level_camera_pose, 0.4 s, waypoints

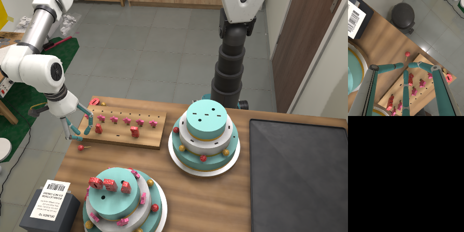R -350 728 490, 0 100 0, 2 0 100, 16, tips 0 -15 199, 12 7 199, -13 7 199. Base. Camera 1638, -3 79 61, 100 4 0
R413682372500600500502500600016t500500500i500500500m500500500 B500500500

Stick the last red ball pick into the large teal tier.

R407687370507599511556487582028t500494500i505503500m495503500
